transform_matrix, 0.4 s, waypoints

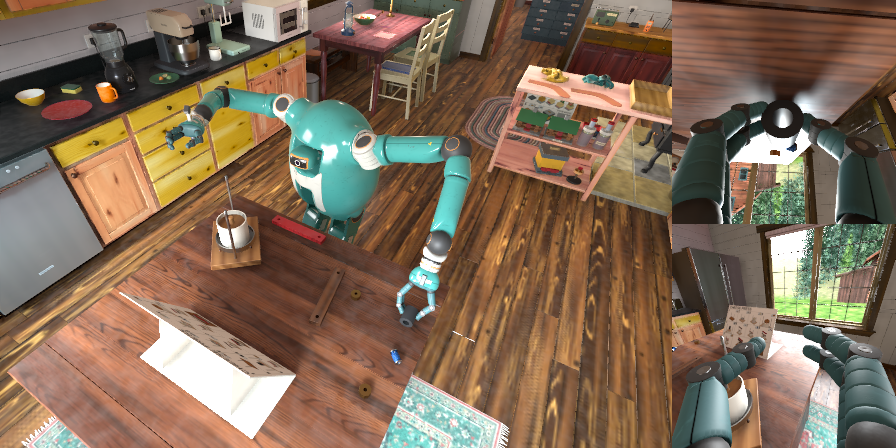R 537 -163 1247, 73 68 1, 68 -73 3, 40, tips 0 -29 146, 12 28 147, -12 28 147. L 296 690 939, 56 15 -82, -27 96 -1, 31, tips 0 24 144, 12 -24 146, -12 -26 146. Base. Camera 944 973 1898, -53 -51 -67, -71 70 3
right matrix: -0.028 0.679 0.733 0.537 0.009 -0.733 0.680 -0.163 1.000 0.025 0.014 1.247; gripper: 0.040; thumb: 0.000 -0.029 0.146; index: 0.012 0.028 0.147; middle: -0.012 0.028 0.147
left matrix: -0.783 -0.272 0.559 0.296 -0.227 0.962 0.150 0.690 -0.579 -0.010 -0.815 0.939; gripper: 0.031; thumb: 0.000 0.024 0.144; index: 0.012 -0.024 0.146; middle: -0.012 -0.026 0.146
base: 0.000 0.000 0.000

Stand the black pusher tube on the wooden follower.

left matrix: -0.803 -0.187 0.567 0.300 -0.135 0.982 0.132 0.679 -0.581 0.030 -0.813 0.969; gripper: 0.017; thumb: 0.000 0.002 0.136; index: 0.012 -0.006 0.140; middle: -0.012 -0.006 0.140
